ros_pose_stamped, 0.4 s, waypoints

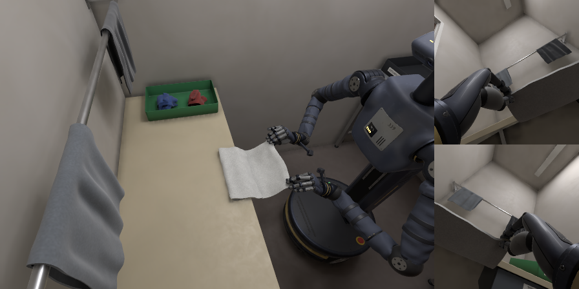R 464 -154 839, 97 21 -14, 14 0 99, 1, tips 16 35 125, 21 50 126, 8 51 126, -12 47 121, -28 88 110. L 452 63 839, 98 -11 -14, -14 0 -99, 0, tips 16 -35 125, 21 -49 125, 9 -51 126, -13 -47 121, -28 -49 110. Base. Camera 814 494 1636, -10 -64 -76, -99 15 0
right_pose: {position: {x: 0.4642, y: -0.1543, z: 0.8391}, orientation: {x: 0.481, y: 0.580, z: 0.517, w: 0.406}}
right_gripper: {position: 0.0008}
right_thumb: {thumb_x: 0.0160, thumb_y: 0.0349, thumb_z: 0.1249}
right_index: {index_x: 0.0213, index_y: 0.0502, index_z: 0.1256}
right_middle: {middle_x: 0.0082, middle_y: 0.0511, middle_z: 0.1258}
right_ring: {ring_x: -0.0124, ring_y: 0.0467, ring_z: 0.1211}
right_little: {little_x: -0.0281, little_y: 0.0884, little_z: 0.1095}
left_pose: {position: {x: 0.4521, y: 0.0632, z: 0.8388}, orientation: {x: -0.508, y: 0.557, z: -0.494, w: 0.433}}
left_gripper: {position: 0.0001}
left_thumb: {thumb_x: 0.0164, thumb_y: -0.0351, thumb_z: 0.1251}
left_index: {index_x: 0.0212, index_y: -0.0491, index_z: 0.1253}
left_middle: {middle_x: 0.0087, middle_y: -0.0513, middle_z: 0.1264}
left_ring: {ring_x: -0.0128, ring_y: -0.0471, ring_z: 0.1214}
left_little: {little_x: -0.0280, little_y: -0.0487, little_z: 0.1095}
base: {forward: 0.0000, left: 0.0000, turn_left: 0.000}

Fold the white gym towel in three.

right_pose: {position: {x: 0.4780, y: -0.1538, z: 0.8826}, orientation: {x: 0.536, y: 0.622, z: 0.456, w: 0.343}}
right_gripper: {position: 0.0000}
right_thumb: {thumb_x: 0.0196, thumb_y: 0.0721, thumb_z: 0.1061}
right_index: {index_x: 0.0189, index_y: 0.0287, index_z: 0.1147}
right_middle: {middle_x: 0.0053, middle_y: 0.0398, middle_z: 0.1198}
right_ring: {ring_x: -0.0125, ring_y: 0.0468, ring_z: 0.1212}
right_little: {little_x: -0.0276, little_y: 0.0882, little_z: 0.1098}
left_pose: {position: {x: 0.4665, y: 0.0651, z: 0.8817}, orientation: {x: -0.567, y: 0.595, z: -0.437, w: 0.366}}
left_gripper: {position: 0.0000}
left_thumb: {thumb_x: 0.0204, thumb_y: -0.0734, thumb_z: 0.1052}
left_index: {index_x: 0.0185, index_y: -0.0288, index_z: 0.1154}
left_middle: {middle_x: 0.0048, middle_y: -0.0382, middle_z: 0.1191}
left_ring: {ring_x: -0.0127, ring_y: -0.0474, ring_z: 0.1211}
left_little: {little_x: -0.0279, little_y: -0.0487, little_z: 0.1095}
base: {forward: -0.0001, left: 0.0000, turn_left: 0.000}
